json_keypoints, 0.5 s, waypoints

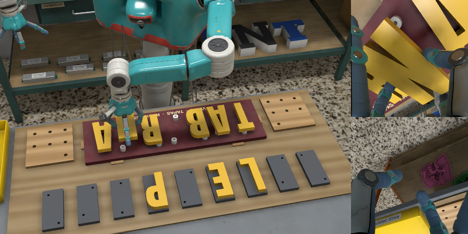R 412 -307 182, 2 2 -100, 53 85 3, 30, tips 0 -21 123, 96 0 108, 0 22 123, -96 0 108. L 505 175 90, 0 1 -100, 62 -79 -1, 51, tips 0 31 122, 81 0 120, 0 -34 123, -76 0 122. Base. Camera 1268 744 1115, -61 -31 -73, -46 89 0
{"right": {"points": [410.3, -309.5, 301.6, 398.9, -327.9, 181.0, 425.5, -285.4, 182.4], "thumb": [0.0, -21.3, 122.8], "index": [96.2, 0.0, 108.1], "middle": [0.0, 22.2, 123.4], "ring": [-96.1, 0.0, 108.4]}, "left": {"points": [505.6, 174.6, 210.5, 527.0, 147.4, 90.2, 483.0, 203.3, 90.8], "thumb": [0.0, 30.6, 122.2], "index": [80.6, 0.0, 120.2], "middle": [0.0, -34.0, 122.7], "ring": [-76.4, 0.0, 121.8]}, "base": [0.0, 0.0, 0.000]}

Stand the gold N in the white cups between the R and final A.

{"right": {"points": [409.4, -308.8, 301.8, 399.0, -327.4, 181.1, 425.5, -284.8, 182.7], "thumb": [0.0, -21.2, 122.9], "index": [95.8, 0.0, 108.4], "middle": [0.0, 22.1, 123.5], "ring": [-94.7, 0.0, 109.7]}, "left": {"points": [504.6, 174.6, 181.4, 521.1, 152.6, 61.2, 486.4, 197.3, 61.6], "thumb": [0.0, -5.8, 99.6], "index": [84.5, 0.0, 117.1], "middle": [0.0, 16.9, 84.7], "ring": [-76.0, 0.0, 121.9]}, "base": [0.0, 0.0, -0.001]}
